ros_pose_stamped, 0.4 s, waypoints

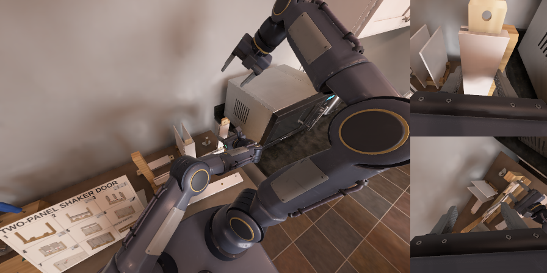R 429 -374 1365, 50 21 -84, -63 -58 -52, 80. L 437 -373 1030, 92 0 -40, 1 -100 0, 57. Base. Head -29 49. Camera 41 -41 1597, 58 -31 -75, -48 -88 0
right_pose: {position: {x: 0.4295, y: -0.3743, z: 1.3647}, orientation: {x: -0.868, y: 0.409, z: -0.190, w: 0.210}}
right_gripper: {position: 0.0798}
left_pose: {position: {x: 0.4375, y: -0.3731, z: 1.0295}, orientation: {x: -0.837, y: -0.002, z: -0.547, w: 0.001}}
left_gripper: {position: 0.0566}
base: {forward: 0.0000, left: 0.0000, turn_left: 0.000}
head: {pan: -0.500, tilt: 0.850}

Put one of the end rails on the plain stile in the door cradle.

right_pose: {position: {x: 0.4295, y: -0.3747, z: 1.3646}, orientation: {x: -0.868, y: 0.409, z: -0.190, w: 0.210}}
left_pose: {position: {x: 0.4398, y: -0.3724, z: 1.0280}, orientation: {x: -0.837, y: -0.003, z: -0.547, w: 0.001}}
left_gripper: {position: 0.0467}
base: {forward: -0.0001, left: 0.0000, turn_left: -0.001}
head: {pan: -0.500, tilt: 0.849}
